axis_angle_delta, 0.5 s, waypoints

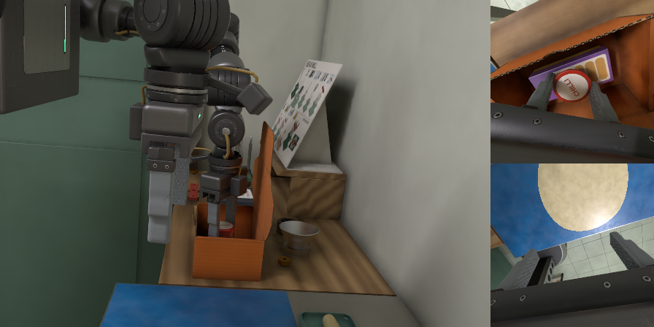R 452 -457 1079, 0 0 -100, 0 -100 0, 110. L 498 -15 899, 4 3 -100, 47 88 4, 52. Base. Camera 525 -962 1259, 1 97 -23, 100 1 9

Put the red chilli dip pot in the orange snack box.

right position: 0.0 0.0 0.0
left position: 0.0 0.0 -0.9; rotation: -0.63 -0.77 -0.01 0.2; gripper: 6.3
base: 0.0 0.0 0.0
